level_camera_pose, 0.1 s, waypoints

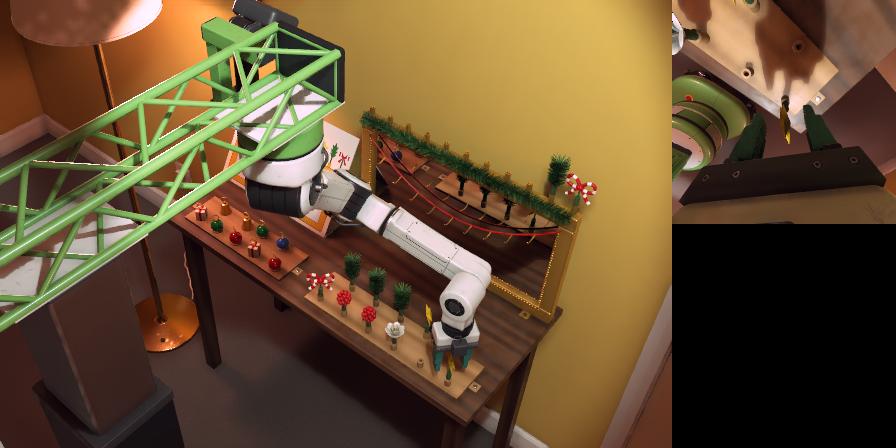R 259 1450 1082, -1 100 0, 99 1 15, 53. Base. Camera 1545, 0 69 73, 100 0 0
R565863521499600500599501515053 B500500500

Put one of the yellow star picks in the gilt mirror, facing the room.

R565864521499600500599501516013
